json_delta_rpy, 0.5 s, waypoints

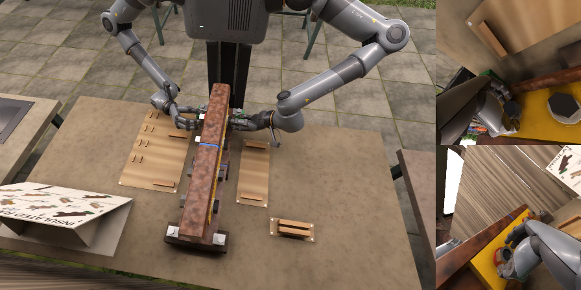R 330 -64 115, 1 100 0, 97 -1 24, 46, tips 16 15 124, 26 78 125, 6 78 125, -13 40 67. L 332 66 114, 0 -100 0, 46 0 89, 46, tips 17 -15 123, 26 -78 125, 6 -79 125, -13 -40 67. Base. Camera 840 87 795, -51 -8 -86, -15 99 0

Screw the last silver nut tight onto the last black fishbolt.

{"right": {"position": {"x": 0.8, "y": -1.1, "z": -0.3}, "rotation": {"roll": 0.0, "pitch": 0.1, "yaw": 0.0}, "thumb": {"thumb_x": -0.1, "thumb_y": 0.1, "thumb_z": 0.0}, "index": {"index_x": -0.1, "index_y": 0.3, "index_z": 0.0}, "middle": {"middle_x": 0.0, "middle_y": -0.8, "middle_z": 0.0}, "ring": {"ring_x": 0.0, "ring_y": 0.0, "ring_z": 0.1}}, "left": {"position": {"x": 0.5, "y": 0.3, "z": -1.1}, "rotation": {"roll": 0.0, "pitch": -0.1, "yaw": 0.0}, "grip": 0.49, "thumb": {"thumb_x": 0.0, "thumb_y": 0.6, "thumb_z": 0.1}, "index": {"index_x": 0.2, "index_y": -0.1, "index_z": 0.0}, "middle": {"middle_x": 0.0, "middle_y": 0.2, "middle_z": -0.7}, "ring": {"ring_x": -0.2, "ring_y": -0.1, "ring_z": -0.4}}}
